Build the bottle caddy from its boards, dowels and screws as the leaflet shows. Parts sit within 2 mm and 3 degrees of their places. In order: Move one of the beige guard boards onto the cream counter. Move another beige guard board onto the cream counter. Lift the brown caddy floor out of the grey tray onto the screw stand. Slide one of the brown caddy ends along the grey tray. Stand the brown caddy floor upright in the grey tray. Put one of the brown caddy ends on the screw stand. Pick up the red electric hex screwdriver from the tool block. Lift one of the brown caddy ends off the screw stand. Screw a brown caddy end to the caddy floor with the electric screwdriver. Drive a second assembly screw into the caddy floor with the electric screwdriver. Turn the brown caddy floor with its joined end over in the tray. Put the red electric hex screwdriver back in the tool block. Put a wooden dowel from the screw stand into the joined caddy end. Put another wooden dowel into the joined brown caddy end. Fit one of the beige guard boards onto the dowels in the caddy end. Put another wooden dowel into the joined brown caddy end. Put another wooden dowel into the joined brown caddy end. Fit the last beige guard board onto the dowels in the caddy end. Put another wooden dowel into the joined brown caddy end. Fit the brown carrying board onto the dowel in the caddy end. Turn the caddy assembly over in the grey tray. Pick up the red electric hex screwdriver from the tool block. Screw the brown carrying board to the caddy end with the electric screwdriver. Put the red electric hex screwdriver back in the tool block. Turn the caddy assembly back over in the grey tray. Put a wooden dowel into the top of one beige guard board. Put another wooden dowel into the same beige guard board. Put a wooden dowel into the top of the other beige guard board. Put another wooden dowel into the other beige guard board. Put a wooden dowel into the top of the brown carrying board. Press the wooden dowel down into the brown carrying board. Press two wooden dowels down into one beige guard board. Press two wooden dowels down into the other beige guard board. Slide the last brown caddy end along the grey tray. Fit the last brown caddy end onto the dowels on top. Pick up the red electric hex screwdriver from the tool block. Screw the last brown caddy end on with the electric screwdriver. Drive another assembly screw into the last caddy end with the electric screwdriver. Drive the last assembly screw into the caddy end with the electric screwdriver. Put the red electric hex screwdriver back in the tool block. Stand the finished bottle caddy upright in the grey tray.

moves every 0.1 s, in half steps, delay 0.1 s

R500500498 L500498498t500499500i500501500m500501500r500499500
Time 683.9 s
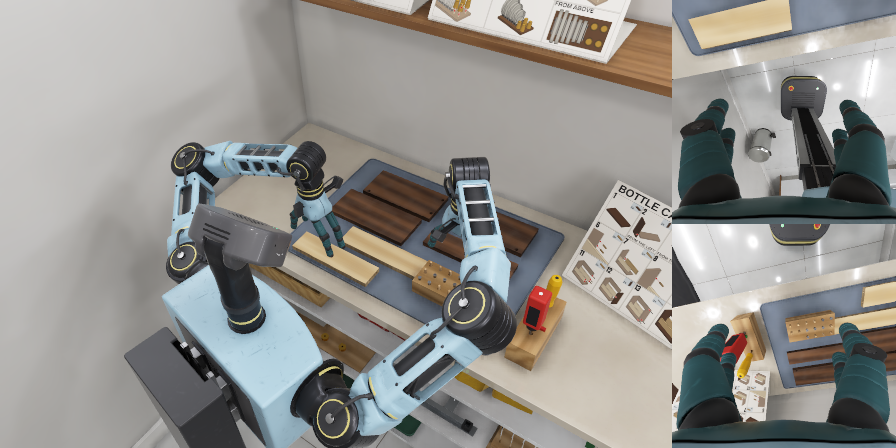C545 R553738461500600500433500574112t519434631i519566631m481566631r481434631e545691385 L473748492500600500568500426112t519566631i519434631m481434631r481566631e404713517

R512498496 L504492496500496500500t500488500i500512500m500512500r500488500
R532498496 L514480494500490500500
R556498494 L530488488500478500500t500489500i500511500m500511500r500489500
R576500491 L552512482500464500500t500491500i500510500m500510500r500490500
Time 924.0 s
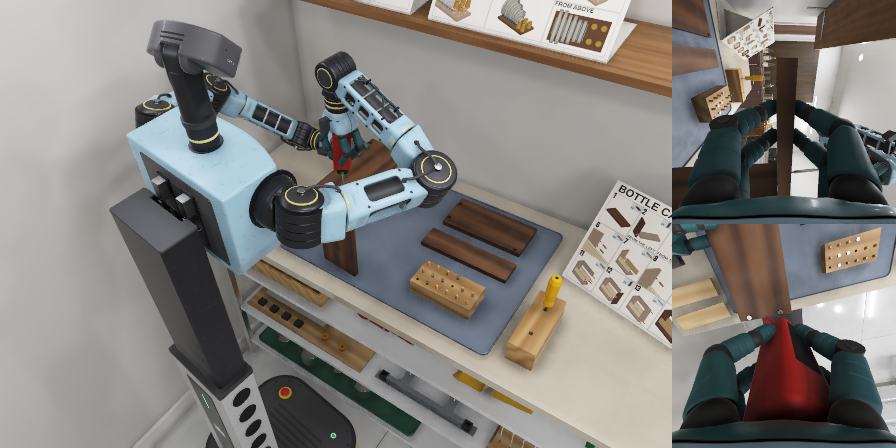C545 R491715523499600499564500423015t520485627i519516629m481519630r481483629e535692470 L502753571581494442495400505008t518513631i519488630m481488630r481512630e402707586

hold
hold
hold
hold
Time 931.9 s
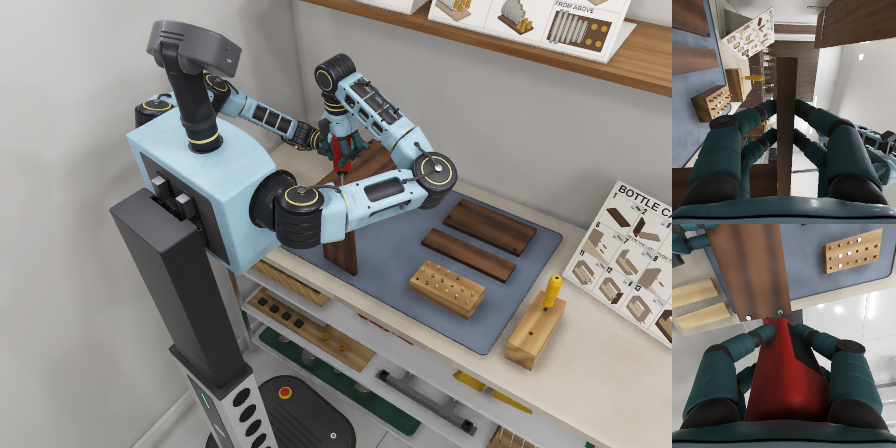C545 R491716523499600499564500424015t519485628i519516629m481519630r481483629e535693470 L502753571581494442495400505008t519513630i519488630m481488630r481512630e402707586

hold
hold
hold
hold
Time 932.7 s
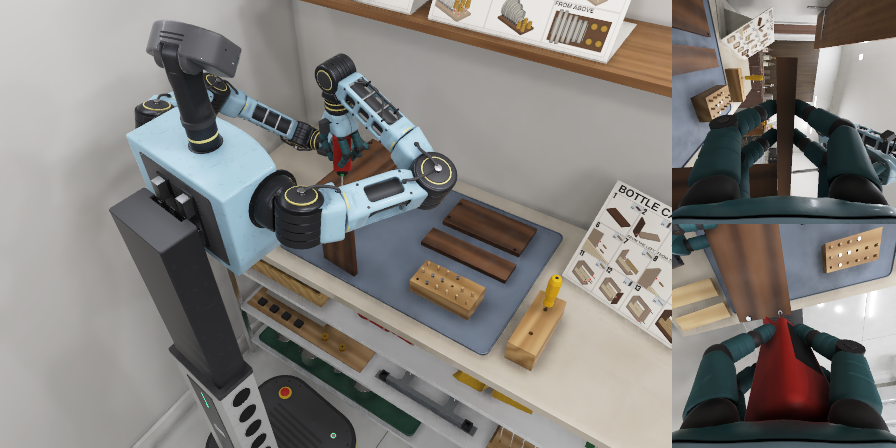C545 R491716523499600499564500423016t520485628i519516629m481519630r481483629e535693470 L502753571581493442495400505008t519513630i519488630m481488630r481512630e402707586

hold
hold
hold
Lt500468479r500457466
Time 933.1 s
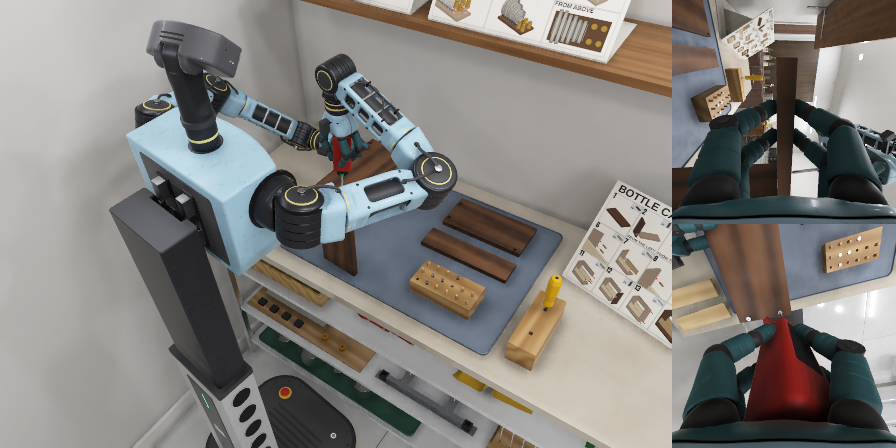C545 R491716523499600499563500423015t520485628i519517629m481519630r481483629e535693470 L502753571581493442495400505008t519513630i519488630m481488630r481512630e402707586

hold
hold
R502518496
hold
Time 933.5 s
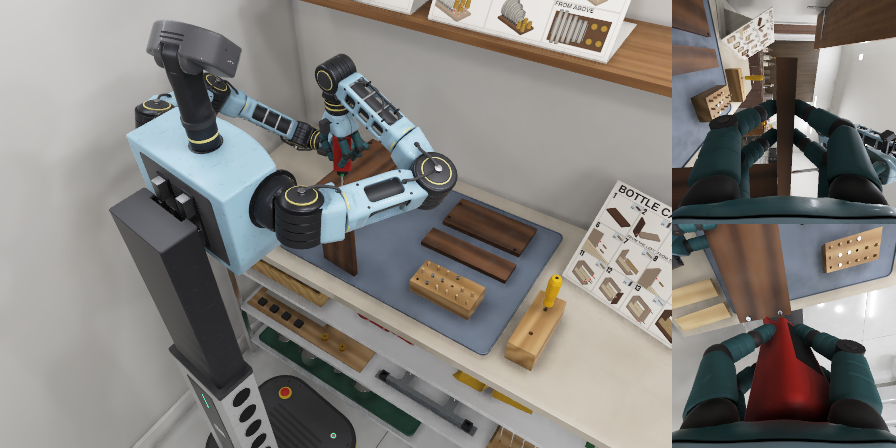C545 R491716523499600499564500423015t520485628i519517629m481519630r481483629e535693470 L502753571581493442495400505008t519513630i519488630m481488630r481512630e402707586

hold
hold
hold
hold
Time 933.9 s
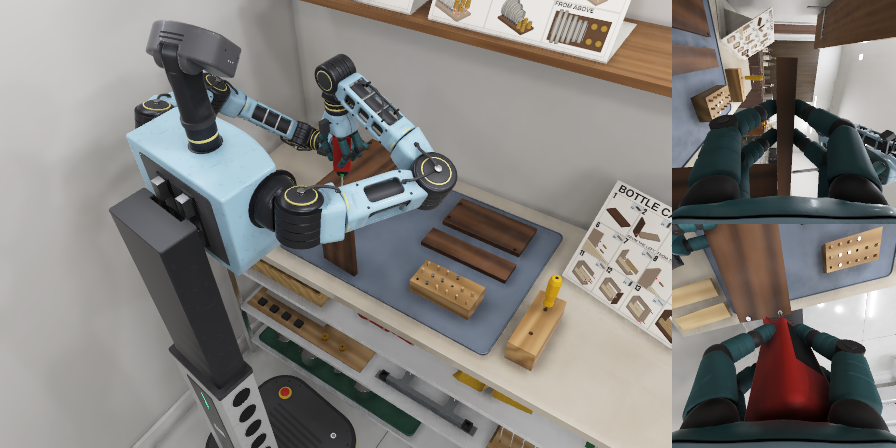C545 R491716523499600499564500423015t520485628i519516629m481519630r481483629e535693470 L502753571581493442495400505008t519513630i519488630m481488630r481512630e402707586

hold
hold
hold
hold
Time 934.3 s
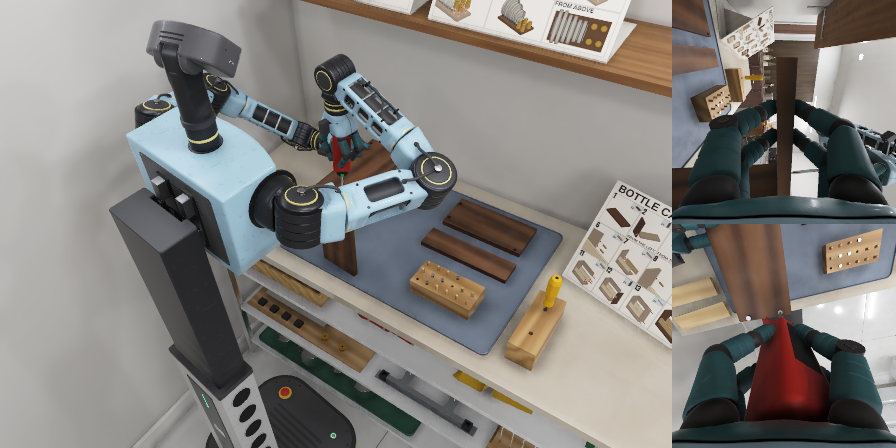C545 R490716523499600499565500424016t519485628i519516629m481519630r481483629e535693470 L502753571581493442495400505008t519513630i519488630m481488630r481512630e402707586

hold
R504518498
hold
hold
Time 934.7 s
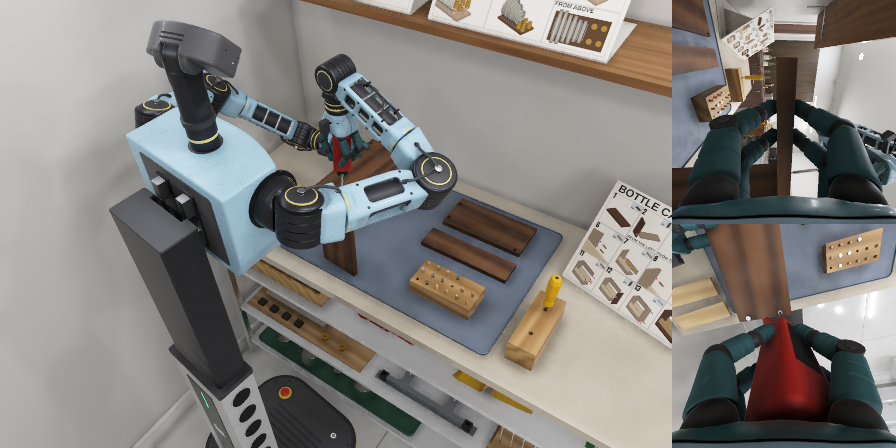C545 R491716523499600499564500424016t519485628i519516629m481519630r481483629e535693470 L502753571581494442495400504008t519513630i519488630m481488630r481512630e402707586

hold
hold
hold
hold
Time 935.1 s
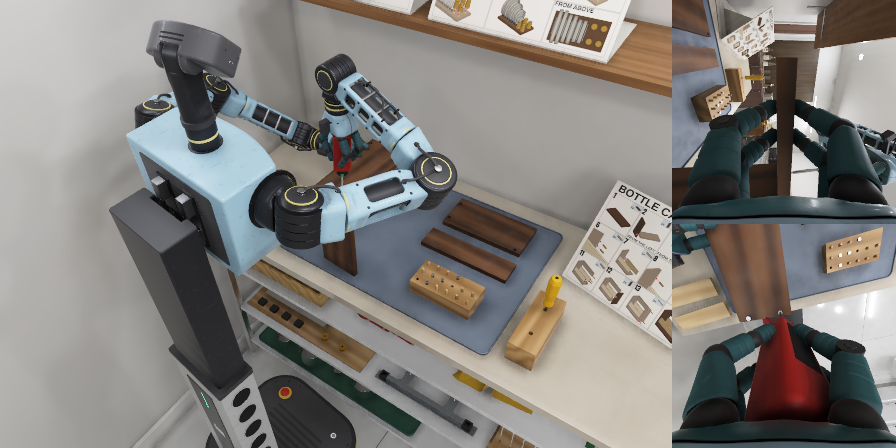C545 R491716523499600499564500423016t519485628i519516629m481519630r481483629e535693470 L502753571581494442495400504008t519513630i519488630m481488630r481512630e402707586

hold
hold
L502498500498498500500
L504500498498500500500
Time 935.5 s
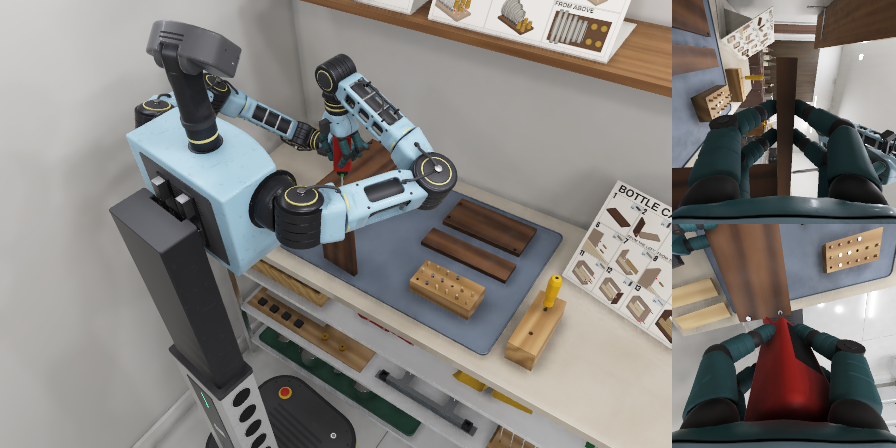C545 R491716523499600499564500423016t519485628i519516629m481519630r481483629e535693470 L502753571581494442495400504008t519513630i519488630m481488630r481512630e402707586

L508500498
L508500498498500502500
L508498498498500502500
L508498496500502500500
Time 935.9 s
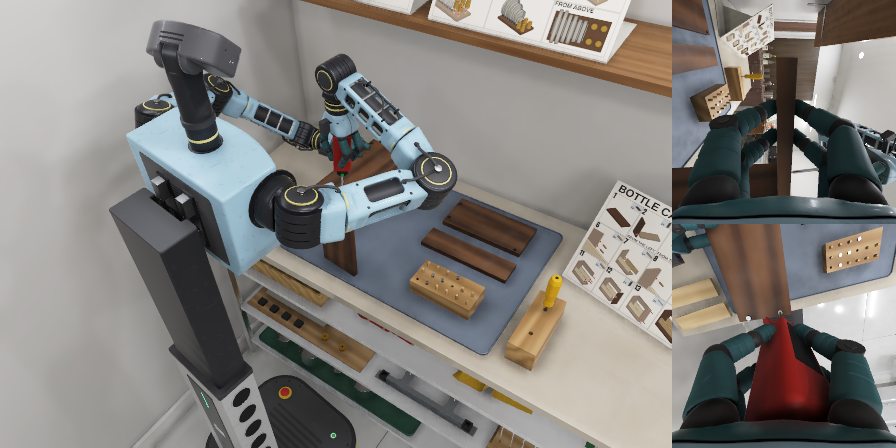C545 R491716523499600499564500423016t520485628i519517629m481519630r481483629e535693470 L503753571580493440495400505008t519513630i519488630m481488630r481512630e404707585

L508498496
L508498496498500500500
hold
hold
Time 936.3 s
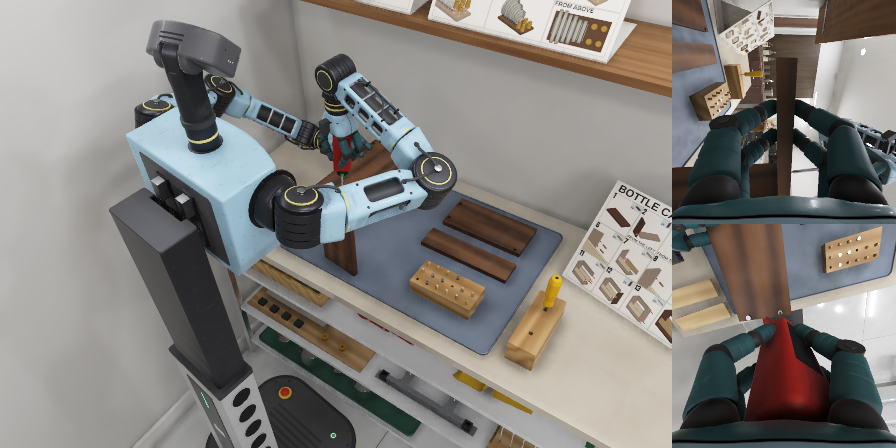C545 R491716523499600499563500423016t520485628i519517629m481519630r481483629e535693470 L504753570579494438495400505008t519513630i519488630m481488630r481512630e406707585

hold
L502498498500496500500
hold
L504498498
L510500496498500502500
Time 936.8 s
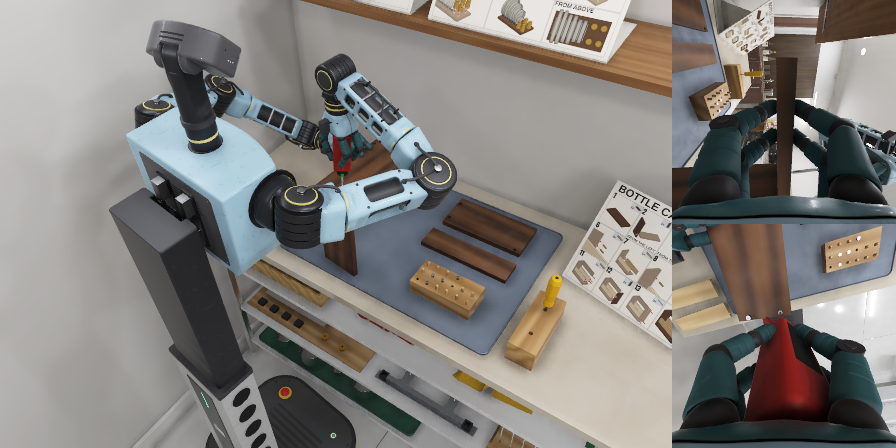C545 R491716523499600499563500423016t520485628i519517629m481519630r481483629e535693470 L504753570578494438495400504008t519513630i519488630m481488630r481512630e406707584

L514500496498504502500
L516498494498506500500
L516498494498504500500
L516498492498504500500
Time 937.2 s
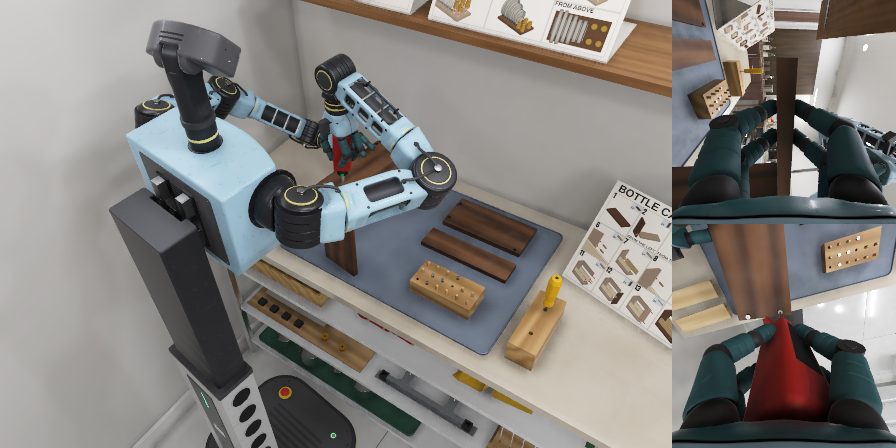C545 R491716523500600499563500422016t520485627i519517629m481518630r481483629e535693470 L506753570576494435496400505008t519513630i519488630m481488630r481512630e409708583

L518500492500504500500
L518498490500506500500
L518500490498506502500
L518500490498506502500
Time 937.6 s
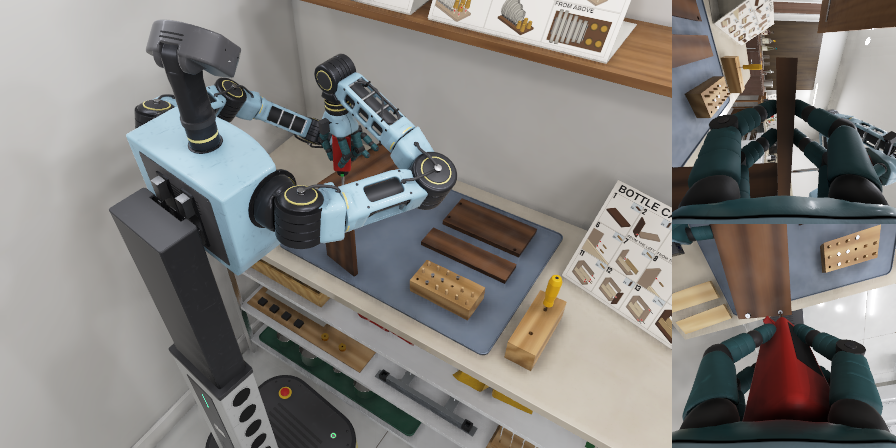C545 R491716523500600499562500421015t520485627i519517629m481518629r481483629e535693470 L508753569573494432496400505008t519513630i519488630m481488630r481512630e413709581

L514500492
hold
L504500494498500500500
hold
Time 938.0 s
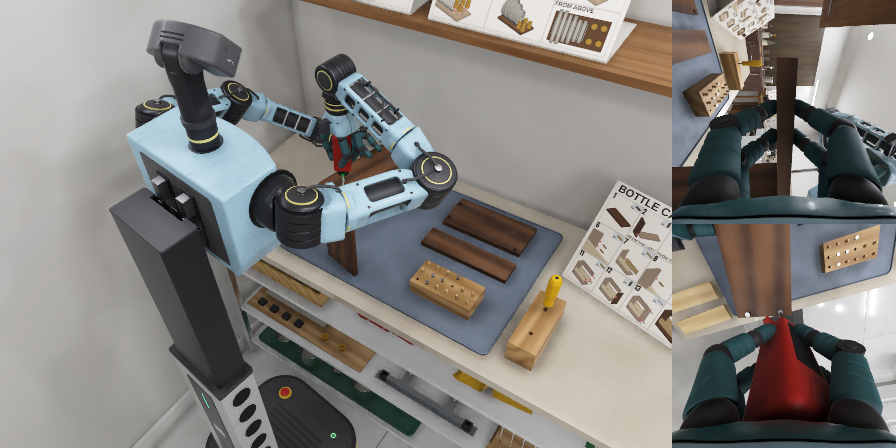C545 R491716523500600499562500421015t520485627i519517629m481518629r481483629e535693470 L510753568571494430496400505008t519513630i519488630m481488630r481512630e417710579

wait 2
R502510496
R502504496
R500498496e504488496
R500490496500502500500e504476496
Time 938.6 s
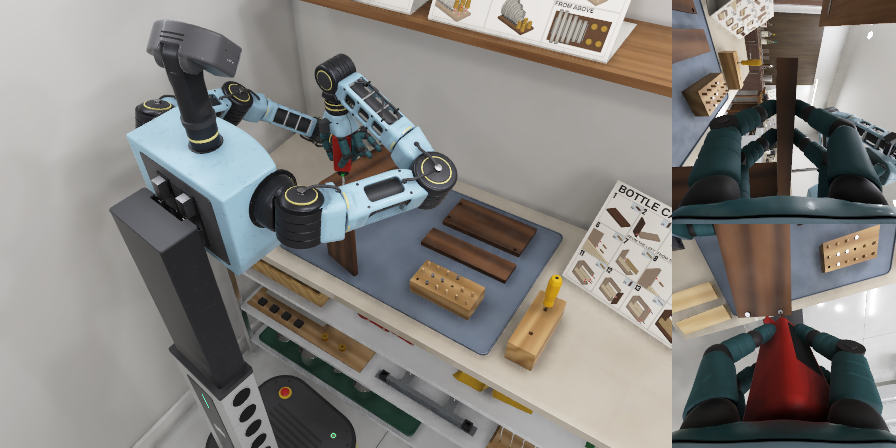C545 R491716523500600499562499421016t520485627i519517629m481518630r481483629e535693470 L510753568570493429496400506008t519513630i519488630m481488630r481512630e417710579

R498478496e508462492
R496466496500504500500e506448496
R490458502500518500500e502434498
R484460510500536500500e496428504 L496496498
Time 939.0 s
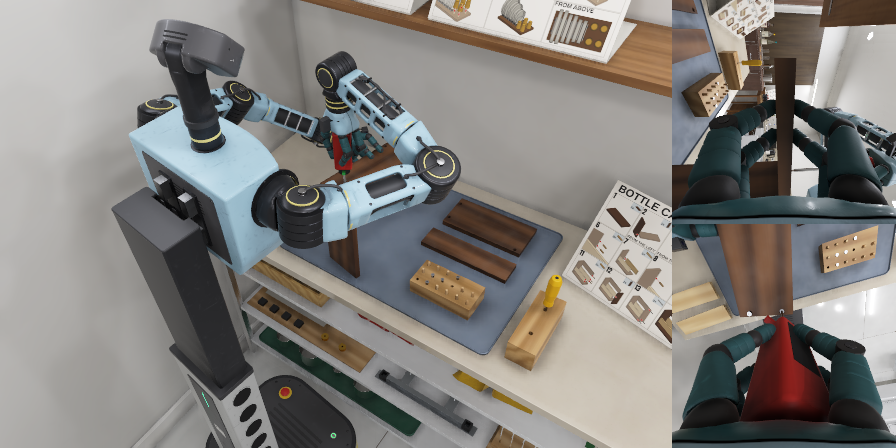C545 R491714523500600499561499421016t520485628i519517629m481518630r481482629e536688469 L511753568570493429497400506008t519512630i519488630m481488630r481513630e417710579

R480470518500556502500e492420502 Li500544462r500456465
R476480524500568502500e488428506
R476490526500574500500e486448512
R474496526500576500500e484472522
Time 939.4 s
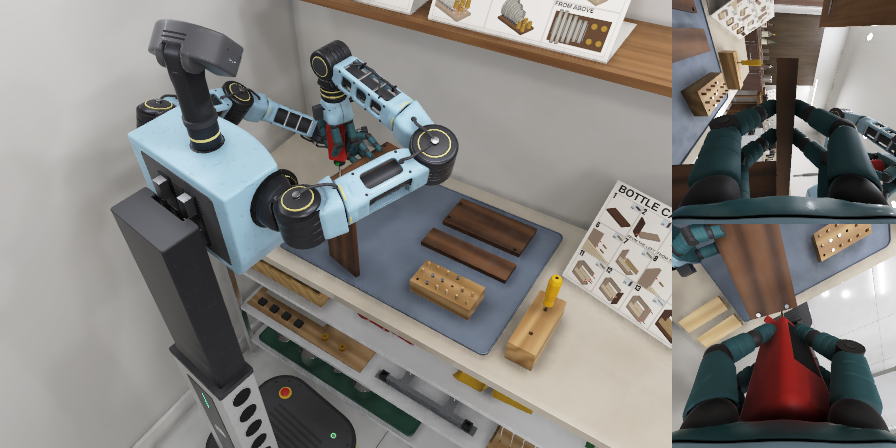C545 R489709526499600498539499408016t520485628i519517629m481518629r481482629e535675469 L511753568570493429497400506008t519512630i519488630m481487630r481512630e417710579

R474498526502576500500e484482524 Lt500468478m500544462
R474498526502576500500e484486524 L498498496500500500500
R474498524500574500500e482488526
R474498524500574500500e482486524
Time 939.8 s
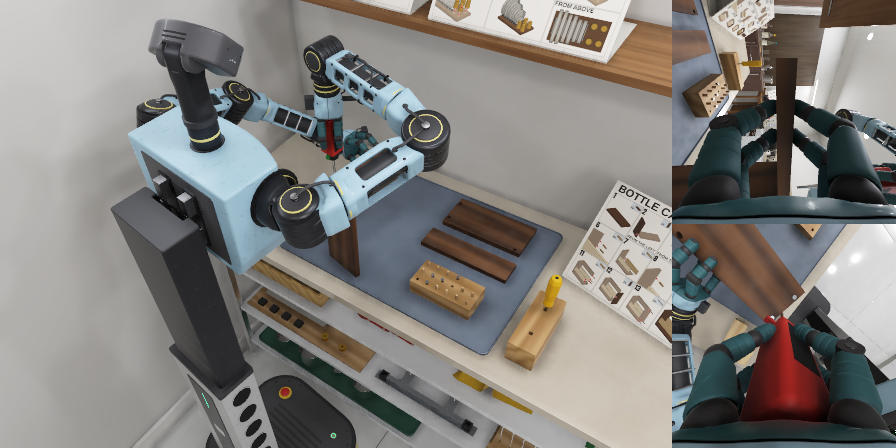C545 R485709531499600499494499400016t520485628i519517629m481518629r481482629e532670473 L511753568571494430496400505008t519512630i519488630m481487630r481512630e417710579

R474498524500572500500e482488524
R476500524502568500500e482488522 Li500544461m500545462r500457464
R480504518502554500500e486494518
R486506512502538500500e492496510
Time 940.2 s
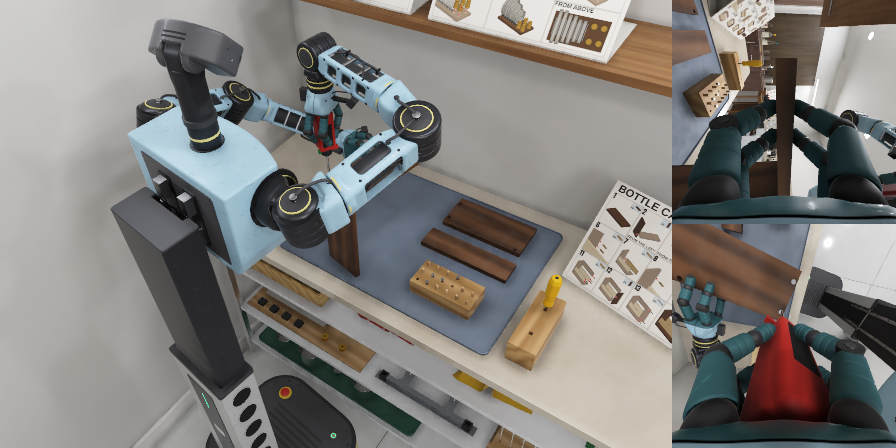C545 R480709536498600499453498412016t520485628i519517629m481518629r481482629e529668478 L511753568570494429496400505008t519512630i519488630m481488630r481512630e417710579

R494506504
hold
R498500496500502502500
hold
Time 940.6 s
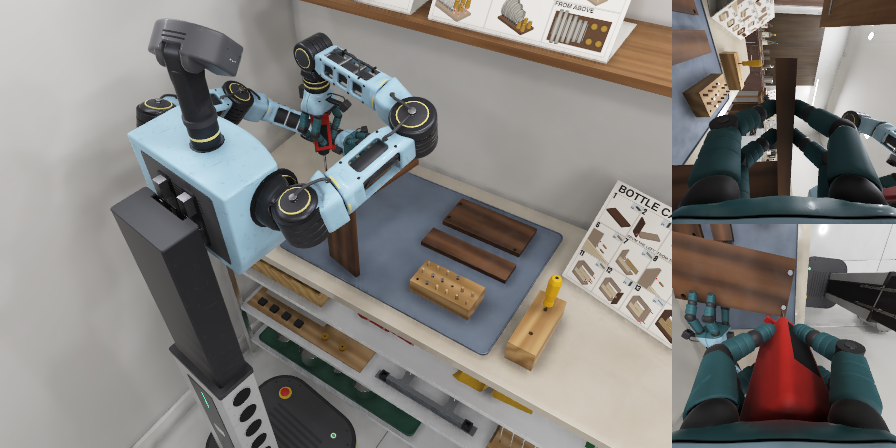C545 R479710538498600500439499421016t520485628i519517629m481518629r481482629e528667479 L511753568571494429496400505008t519512630i519488630m481488630r481512630e417710579

hold
hold
hold
hold
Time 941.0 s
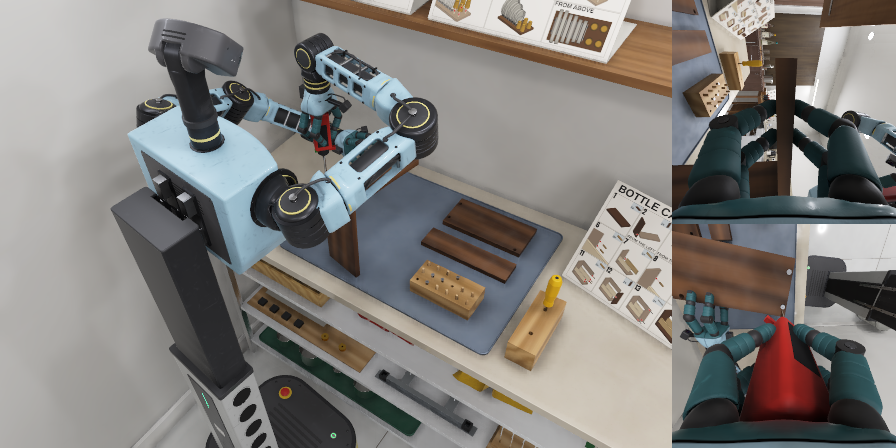C545 R479711538498600499439498421016t520485628i519517629m481518629r481482629e528668479 L511753568571494429497400505008t519512630i519488630m481488630r481512630e417710579

hold
hold
hold
hold
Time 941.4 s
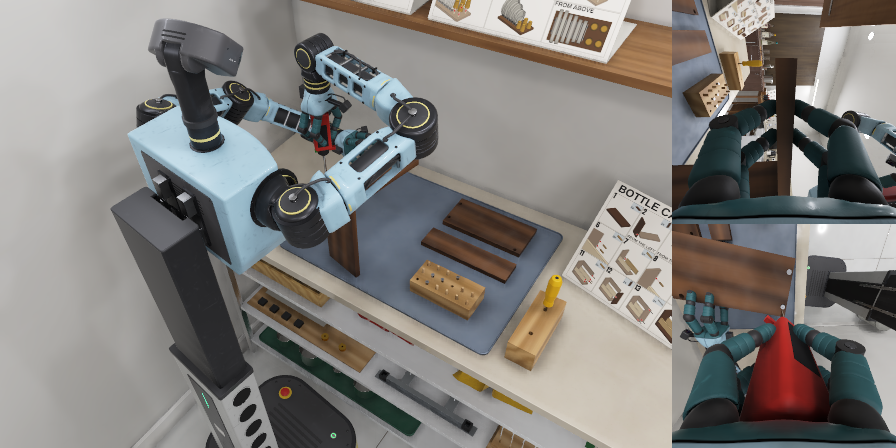C545 R479711538498600499439498421016t520485628i519517629m481518629r481482629e528668479 L511753568571494429497400505008t519512630i519488630m481488630r481512630e417710579

hold
hold
Ri500457466m500455466r500544465
hold
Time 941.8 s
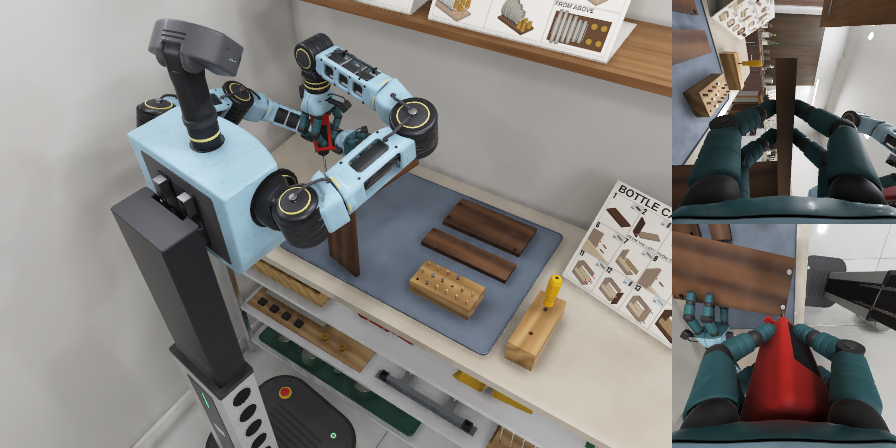C545 R479711538498600499439498421016t520485628i519517629m481518629r481482629e528668479 L511753568571494429497400505008t519512630i519488630m481488630r481512630e417710579

hold
hold
hold
hold
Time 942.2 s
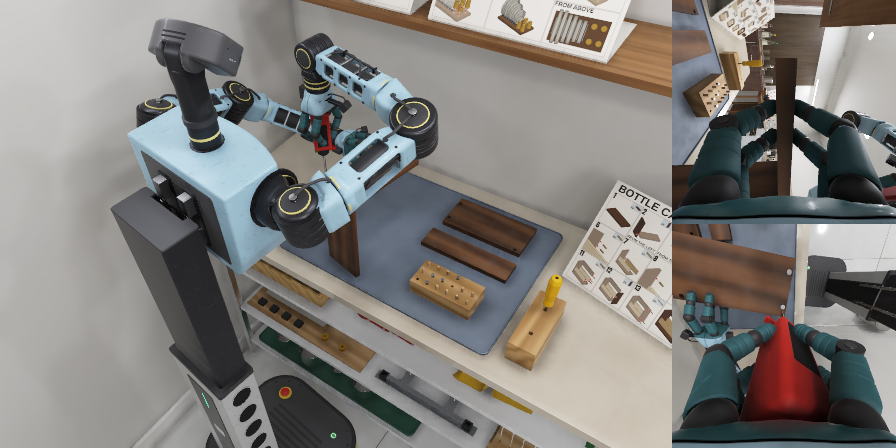C545 R479711538498600499439498421016t520485628i519517629m481518630r481482629e528668479 L511753568571494429497400505008t519512630i519488630m481488630r481512630e417710579

R500498496
R502500494500500498500
R502504492498500498500
R502504492
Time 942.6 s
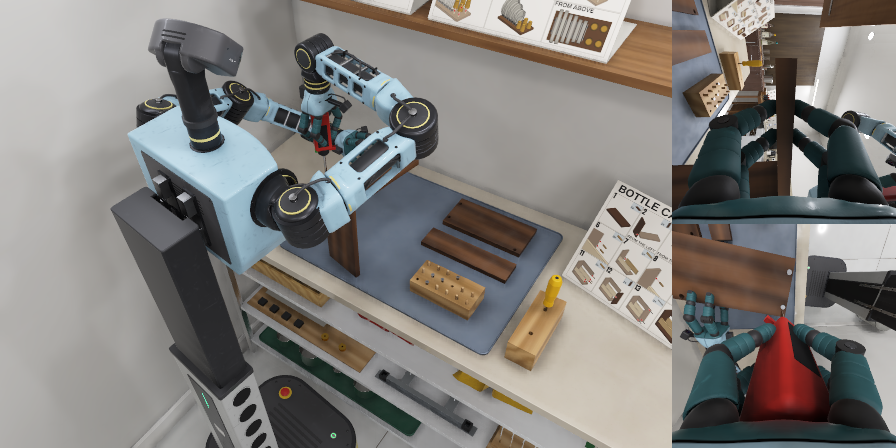C545 R479711537498600499439498421016t520485628i519517629m481518630r481482629e528668479 L511753568571494429497400505008t519512630i519488630m481488630r481512630e417710579

R502504492
R502504494
R500506494
R500506496
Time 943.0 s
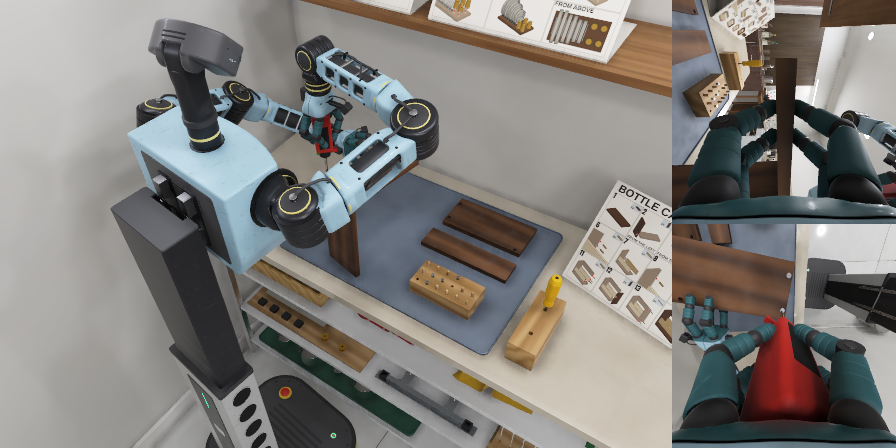C545 R480712537498600499439498421016t520485628i519517629m481518630r481482629e528668479 L511753568571494429497400505008t519512630i519488630m481488630r481512630e417710579

R498506496
R498506496
R498508496
R500512496
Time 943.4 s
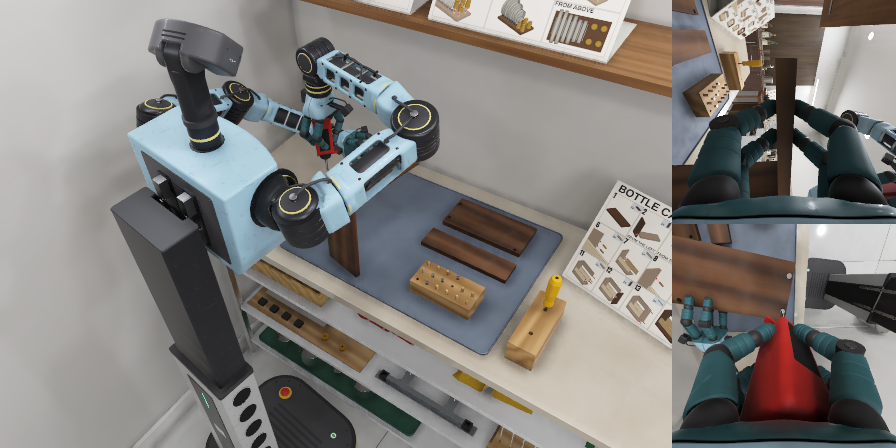C545 R480713537498600499439498421016t520485628i519517629m481518629r481482629e528669479 L511753568571494429496400505008t519512630i519488630m481488630r481512630e417710579

R500512496498500500500
hold
hold
Lr500456463
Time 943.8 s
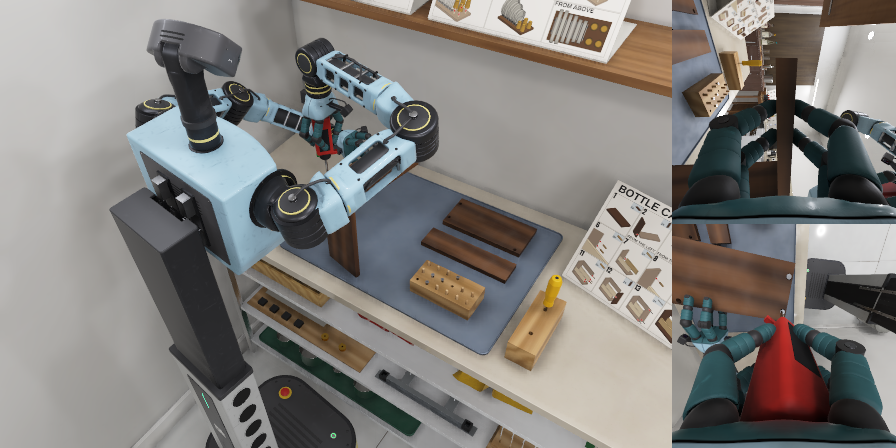C545 R480713536498600498439498421015t520485628i519517629m481518629r481483629e528669479 L511753568570494429496400505008t519512630i519488630m481488630r481512630e418710578

hold
hold
R500510500
hold
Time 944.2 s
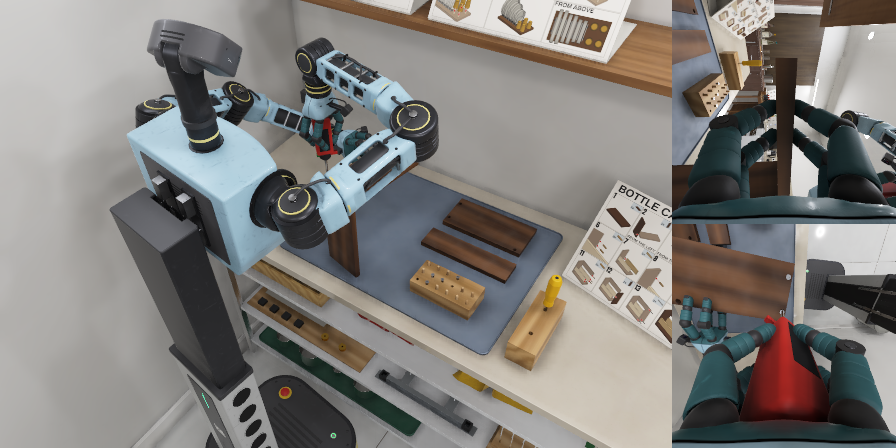C545 R480713536499600498439497421015t520485628i519517629m481518629r481482629e528669479 L511753568570494429496400505008t519512630i519488630m481488630r481512630e418710578

hold
R500510498
hold
R498506496
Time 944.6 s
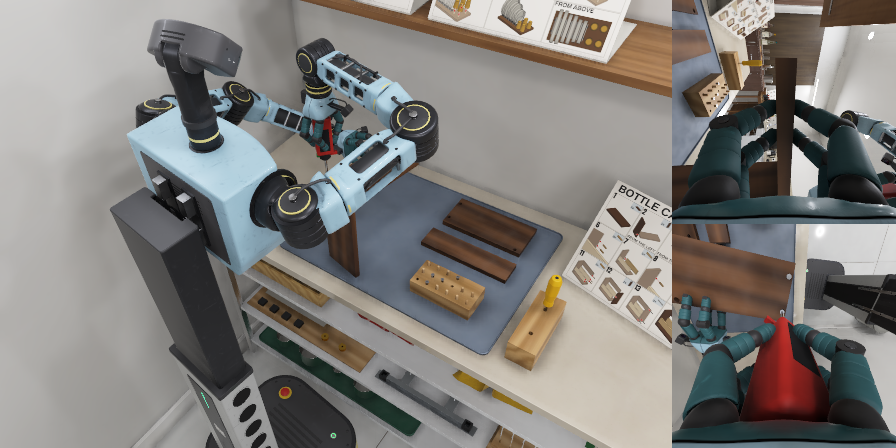C545 R480714537498600498439497421016t520485628i519516629m481518630r481483629e528669479 L511753568570494429496400505008t519512630i519488630m481488630r481512630e418710578

hold
R498506496
R500506496
R502506498
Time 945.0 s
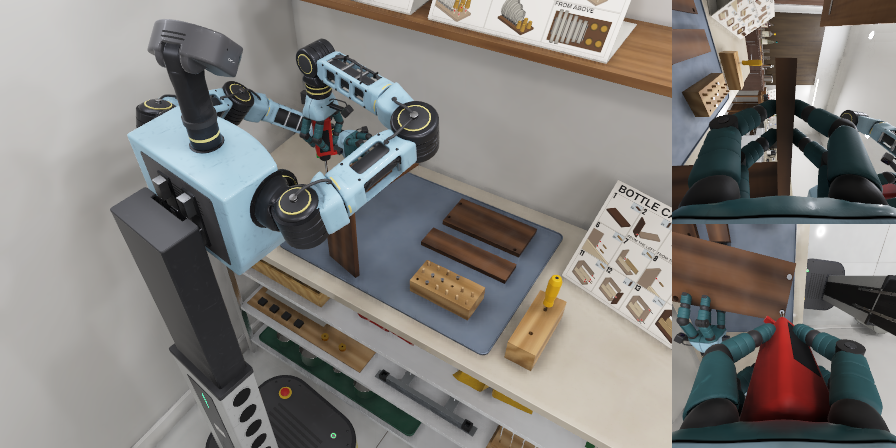C545 R479714536498600498440497420016t520485628i519516629m481518630r481483629e528669479 L511753568570494429497400505008t519512630i519488630m481487630r481512630e418710578

hold
R502506500
R500506502
R498506500
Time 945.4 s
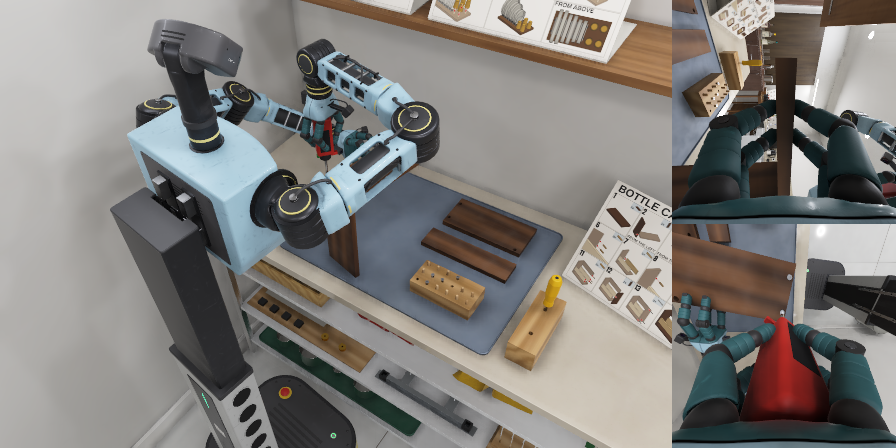C545 R480714536498600498440497420016t520485628i519516629m481518630r481483629e528669479 L511753568570494429497400505008t519512630i519488630m481487630r481512630e418710578

R496506500t499529483i500457468m500455467
R496504498
R496504496 Lt500468479m500544463
R498504494
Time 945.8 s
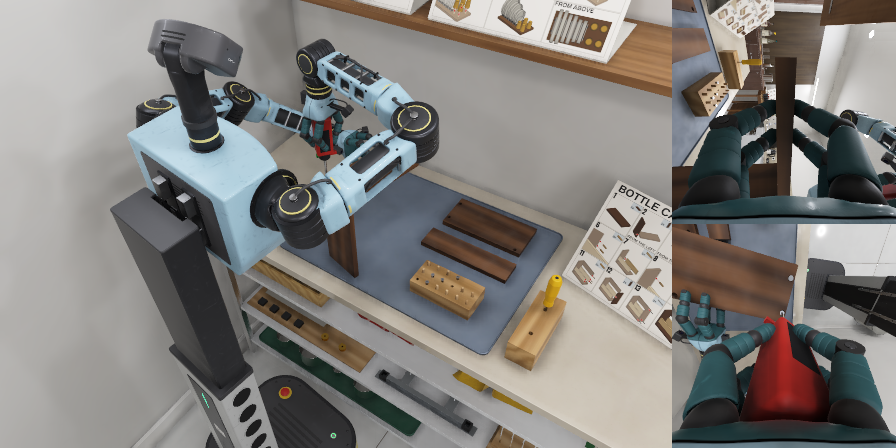C545 R479714537498600498441497419016t520485628i519516629m481518630r481483629e528670479 L511753568570494429496400505008t519512630i519488630m481487630r481512630e418710578

R500504494
R502504494
R504504496
hold
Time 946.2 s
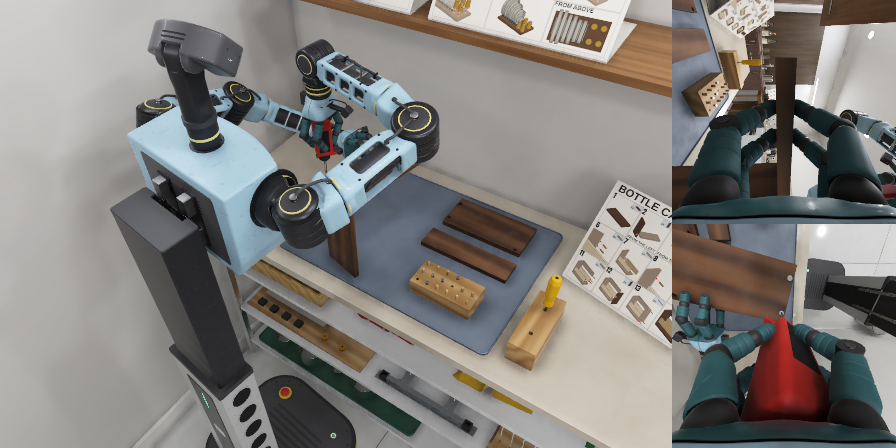C545 R479714536498600498441497419016t520485628i519516629m481518630r481483629e528670479 L511753568570494429496400505008t519512630i519488630m481487630r481512630e418710578

R502504500
hold
R498502500
hold
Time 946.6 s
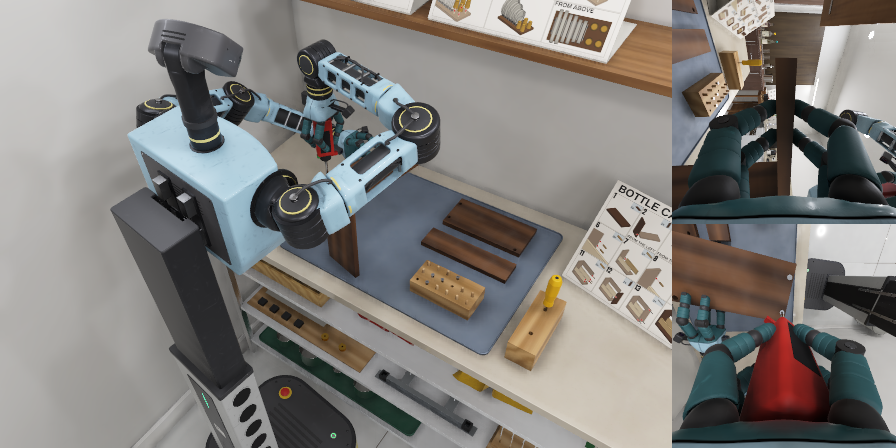C545 R480714536498600498441497420016t520485628i519517630m481518630r481483629e529670479 L511753568570494429497400505008t519512630i519488630m481487630r481512630e418710578

hold
hold
R498502498500496498500
R498502496500488500500
